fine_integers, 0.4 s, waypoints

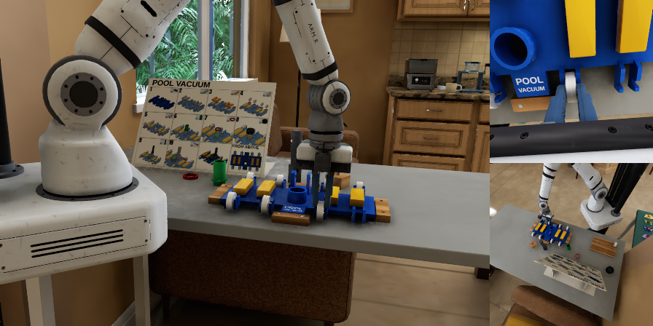R 522 -61 865, 0 0 -100, 72 -69 0, 14. Base. Camera -60 -752 1169, 48 84 -24, 87 -49 2
52165,-6081,86483,-28898,-12309,-77,1439,0,0,0

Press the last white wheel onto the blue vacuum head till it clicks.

51991,-5983,87083,-28841,-12357,-35,2285,19,4,0
